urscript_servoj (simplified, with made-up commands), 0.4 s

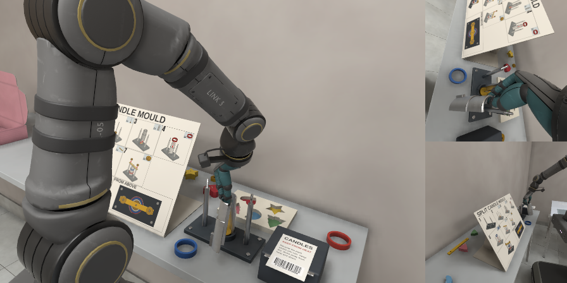R joints 23 -1 -5 126 30 40 -83, 388 -118 949, -11 -20 -97, 84 50 -20, 0, tips 14 34 104, 18 43 105, 4 43 104. Torso joints 526. Base. Camera -195 -219 1313, 91 22 -36, 26 -96 7
servoj([0.4053, -0.0104, -0.0886, 2.2054, 0.5214, 0.6952, -1.4451])
rq_move(255)
set_thumb([0.014, 0.034, 0.104])
set_index([0.018, 0.043, 0.105])
set_middle([0.004, 0.043, 0.104])
set_torso([0.526])
set_base([0.000, 0.000, 0.0000])

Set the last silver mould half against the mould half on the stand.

servoj([0.4512, 0.0537, -0.1271, 2.1586, 0.7541, 0.8799, -1.9662])
set_thumb([0.016, 0.046, 0.100])
set_index([0.017, 0.034, 0.101])
set_middle([0.004, 0.041, 0.103])
